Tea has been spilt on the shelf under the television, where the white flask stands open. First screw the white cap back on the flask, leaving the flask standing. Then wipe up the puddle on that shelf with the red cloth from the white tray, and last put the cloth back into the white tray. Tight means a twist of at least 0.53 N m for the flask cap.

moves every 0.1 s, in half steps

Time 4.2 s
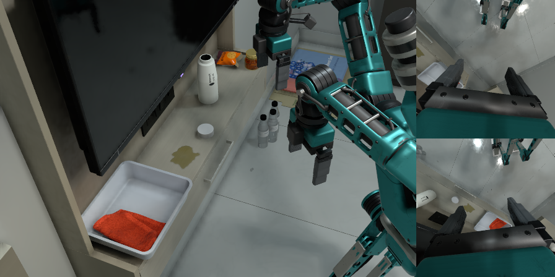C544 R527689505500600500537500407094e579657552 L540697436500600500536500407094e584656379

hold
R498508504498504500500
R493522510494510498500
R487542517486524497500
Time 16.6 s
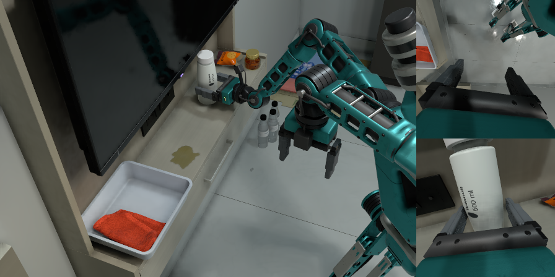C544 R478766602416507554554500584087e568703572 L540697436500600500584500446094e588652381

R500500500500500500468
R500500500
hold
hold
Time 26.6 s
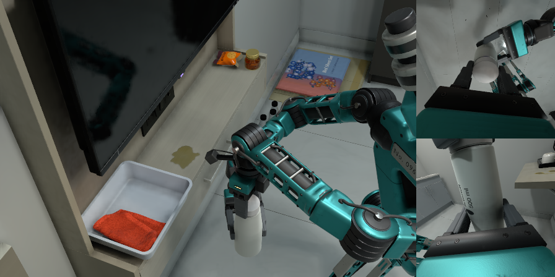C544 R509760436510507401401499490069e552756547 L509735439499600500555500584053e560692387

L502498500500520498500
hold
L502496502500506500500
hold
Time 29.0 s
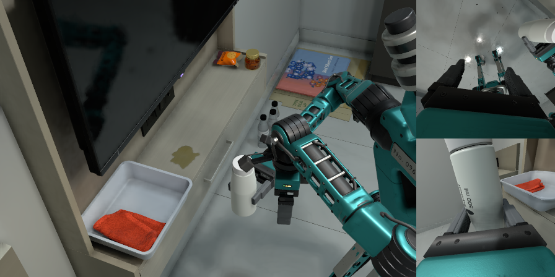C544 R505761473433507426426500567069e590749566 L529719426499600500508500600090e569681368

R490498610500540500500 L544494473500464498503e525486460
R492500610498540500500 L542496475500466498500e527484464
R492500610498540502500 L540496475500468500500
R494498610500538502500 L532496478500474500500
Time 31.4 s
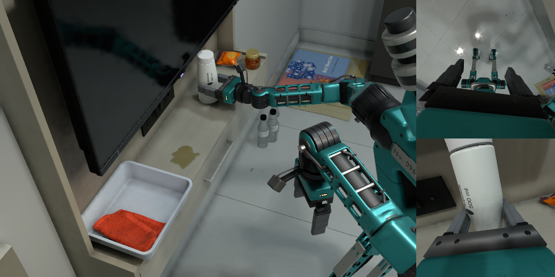C544 R479765603416508554555501584069e598752564 L540718419500600500478500597093e577678357

R492508503
R496504500
hold
hold
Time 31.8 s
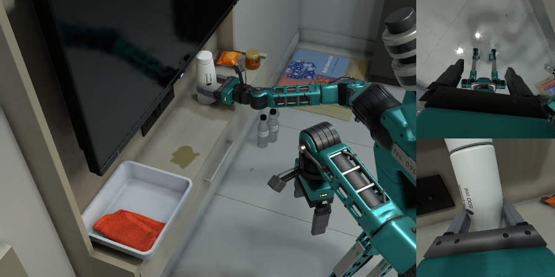C544 R478766603416507554554500584069e597752564 L540718419500600500478500597093e577678357

R498504500500500500521
R500504498
R511502493
R523500486498500498500
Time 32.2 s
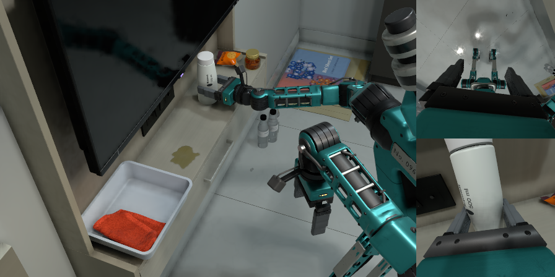C544 R480766602416507554554500584069e598753563 L540718419500600500478500597093e577678357

R542496473498500496500
R559490462496500494500
R567488458496500494500
R561488458496500494500e563490488
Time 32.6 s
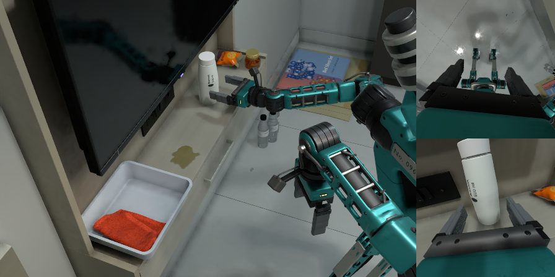C544 R493764593417512554554500584090e610749564 L540718419500600500478500597093e577678357

R533488462494498500500e537512481
R501488460490498505500e507520484
R478482440485496511500e486518493
R470476418481492513500e476516498
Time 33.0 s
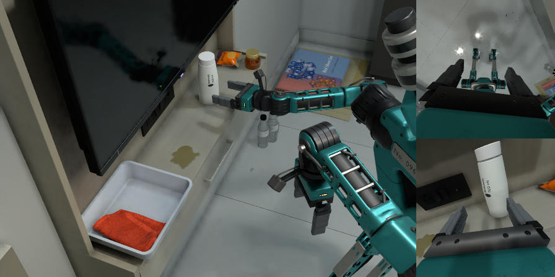C544 R492760581415513551552511585090e613752561 L540718419500600500478500597093e577678357

R465472401479486509500e470510504
R461474395484482503497e461500511
R459478393490478499500e453488519
R457480393494476496500e444480522
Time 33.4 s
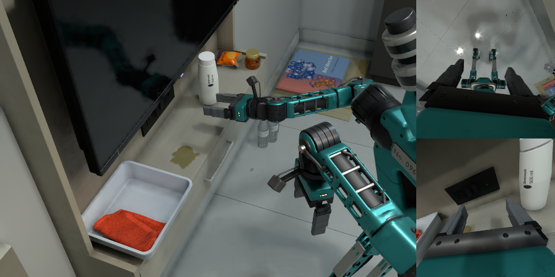C544 R484755558408516536539521590087e605752563 L540718419500600500478500597093e577678357

R457482393499474492500
R455486393503472488500
R455490393505470486500
R453492391507470486500
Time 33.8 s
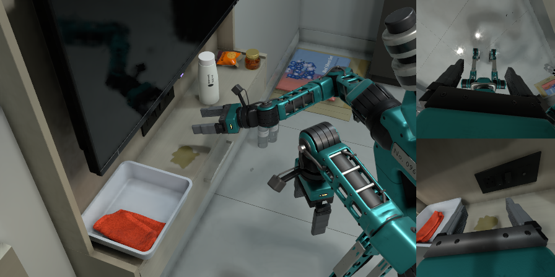C544 R474752534404524517521516597087e588744568 L540718419500600500478500597093e577678357

R453494391509472487497
R455498395509472487500
R465500421507480488500
R475500450503488492500e443452490
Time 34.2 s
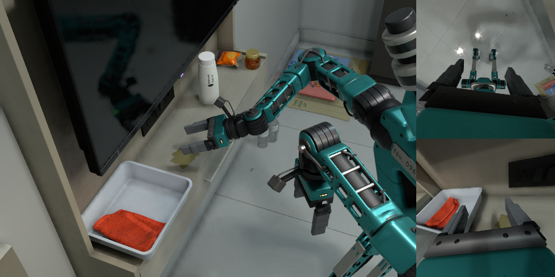C544 R465752514405532502505508599084e566727569 L540718419500600500478500597093e577678357

R480502465503490492500e471506486 L500500500
R481504463503490492500e479540481
R479504456500490494500e478558472
R468506436501486490500e463574453
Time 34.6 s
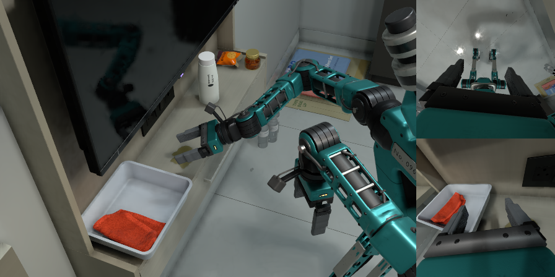C544 R460753505407537496498507600084e560734565 L540718419500600500478500597093e577678357

R458510415503482484500e441572432
R451512400503480480500e427556419
R449514398504480478497
R449518400508482474500
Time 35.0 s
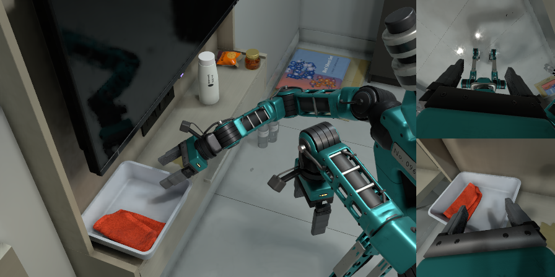C544 R449756484416552484485505599081e545746548 L540718419500600500478500597093e577678357

R448522404510484473500
R450522410510488471500
R454524417512490471500
R464520437510494477500
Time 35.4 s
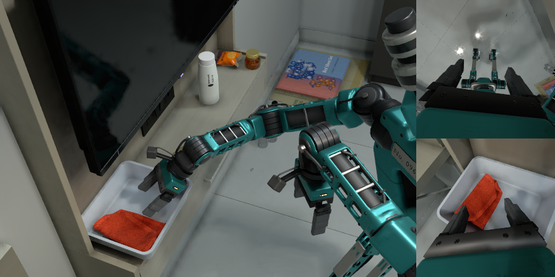C544 R439761464431570482476501597081e529745525 L540718419500600500478500597093e577678357

R477514462507498482500
R489508485
R496504496500500498500
hold
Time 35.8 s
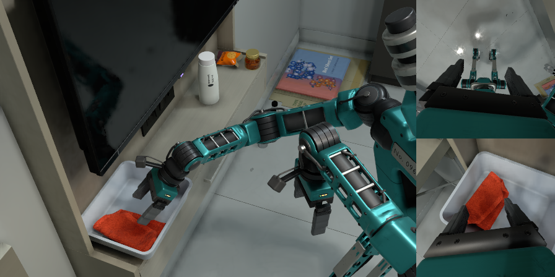C544 R436762460435574484475500597081e525742516 L540718419500600500478500597093e577678357

hold
hold
hold
hold
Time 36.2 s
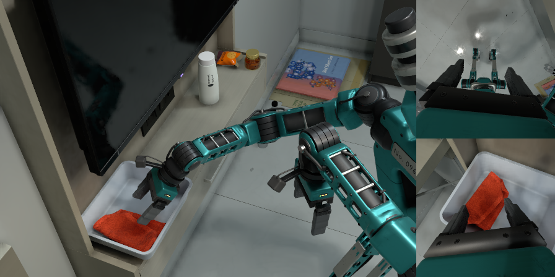C544 R436762460435574483475500597081e525742516 L540718419500600500478500597093e577678357

R500502502
hold
hold
R494506498500500496500
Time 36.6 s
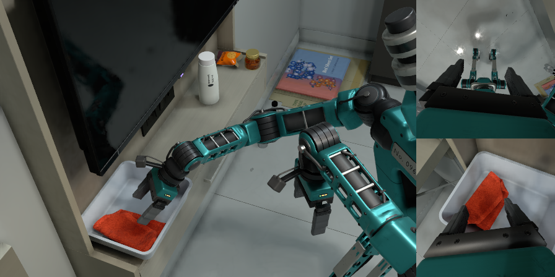C544 R436762461435574484475500597081e525743517 L540718419500600500478500597093e577678357

R486518497502500494500
R474536492503500490500
R464548492503500486500
R466552492503500488500
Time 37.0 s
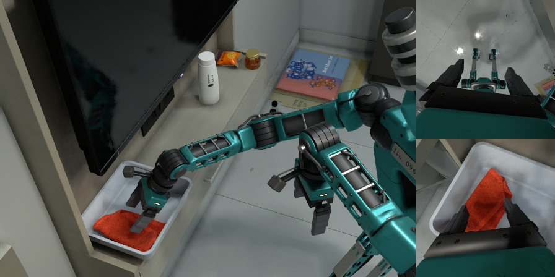C544 R430771459442580485475500597081e523740509 L540718419500600500478500597093e577678357

R474550494503500492500
R486540497502500496500
R494528498
R498518500500500500500
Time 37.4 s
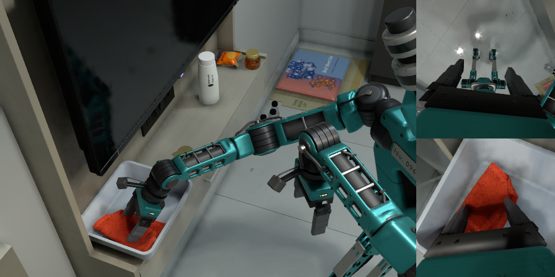C544 R427779458444582486475500597081e522739502 L540718419500600500478500597093e577678357

R500512502
hold
hold
R500508500500500498490
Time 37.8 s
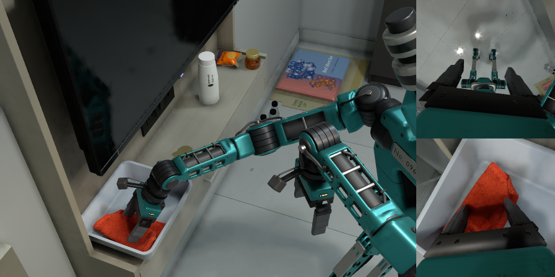C544 R427779458444582486475500597081e522740502 L540718419500600500478500597093e577678357

R500508500500500498490
R500508500500500500490
R500508502500500500490
R500508502502500498490
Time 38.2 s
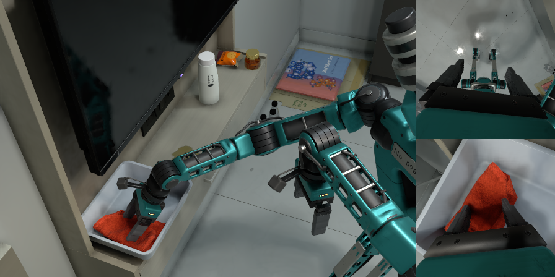C544 R427779458444582485475500597066e522740502 L540718419500600500478500597093e577678357

R500508502502500498490
R502508500500502498490
R502508502500502500490
R500508502500500500490
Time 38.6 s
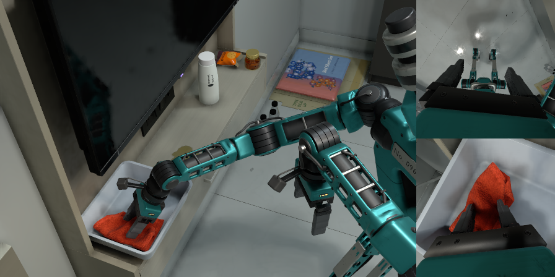C544 R427779458444581486476500597046e522740502 L540718419500600500478500597093e577678357

R500508502500500498490
R500508502502500498490
R502508502502500498490
R502508502500500498490
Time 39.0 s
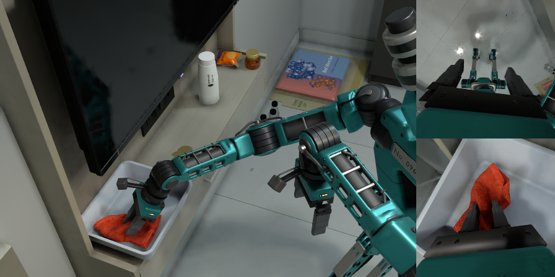C544 R427779458444582486475500597027e522740502 L540718419500600500478500597093e577678357

R502508502500500498490
R500508502500500500490
R500508502500500500490
R502508502500500498493
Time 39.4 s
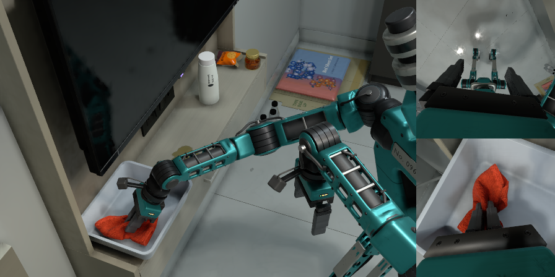C544 R427779458444581485475500597010e522740502 L540718419500600500478500597093e577678357

R502508502502500498494
R500508502502502498495
R500508502500502498495
hold
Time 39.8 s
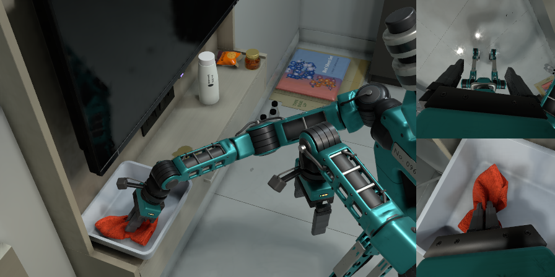C544 R427779458444582486476500597009e522740502 L540718419500600500478500597093e577678357

hold
R506496502500500502500
R512480505500500504500
R518452507499500510500
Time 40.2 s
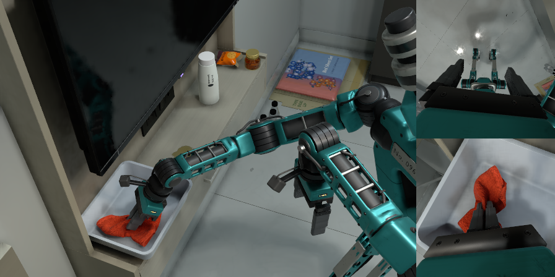C544 R429776459442580486476500597009e522741505 L540718419500600500478500597093e577678357

R523426510497500514500
R531416516495500516500
R535416522495502518500
R539426541497508514500e518506559
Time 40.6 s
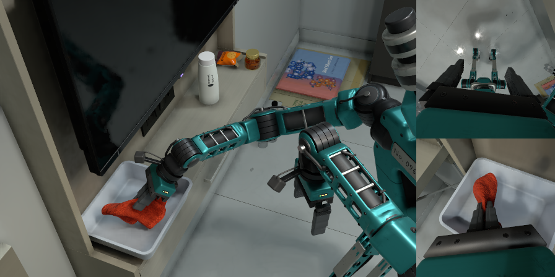C544 R436758463432571484478500597009e525742517 L540718419500600500478500597093e577678357

R542440559497514510500
R543464577499520508500
R542484587500524504500
R540496591500526500500
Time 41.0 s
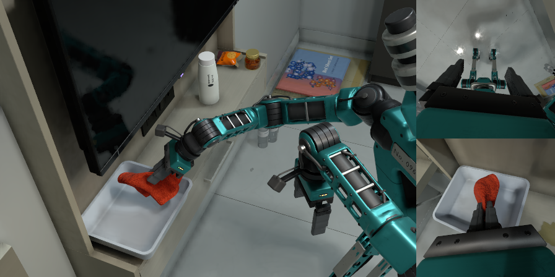C544 R445751480427568494493500600009e531742532 L540718419500600500478500597093e577678357

R540500595500526498500
R540500595500528498500
R540502595500528498500
R540514591500526496500
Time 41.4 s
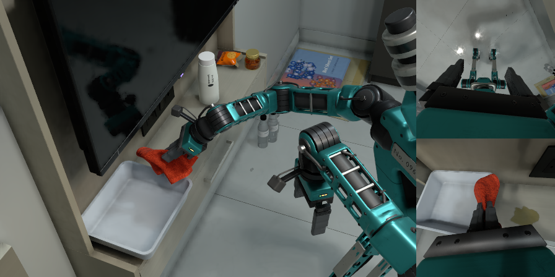C544 R454751501428569509513500599008e539740546 L540718419500600500478500597093e577678357

R536530585501522492500
R526556564499516486500
R517580541495510480500e523510516
R510594527496506478500
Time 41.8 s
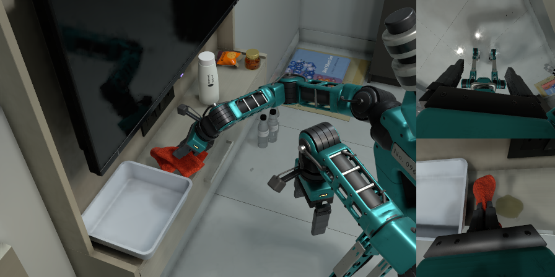C544 R460765514438577515523500597008e547739554 L540718419500600500478500597093e577678357

R505592514495502480500
R502570506497500488500
R502546502
R502526500
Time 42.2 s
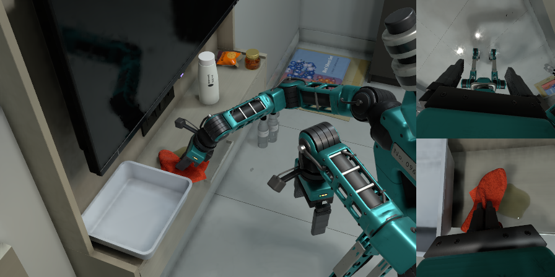C544 R460779515444582513523500597008e548742554 L540718419500600500478500597093e577678357

R500516500
hold
hold
hold
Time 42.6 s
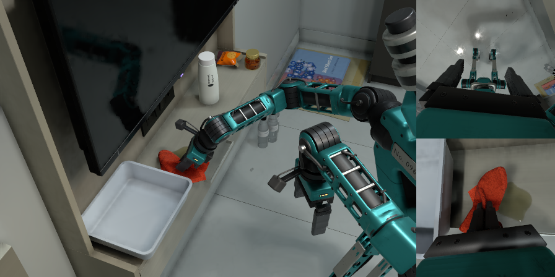C544 R460780515444582513523500597008e548743554 L540718419500600500478500597093e577678357

R505504508500502498500
R511504521
R517504539500504498500
R522504556500506498500
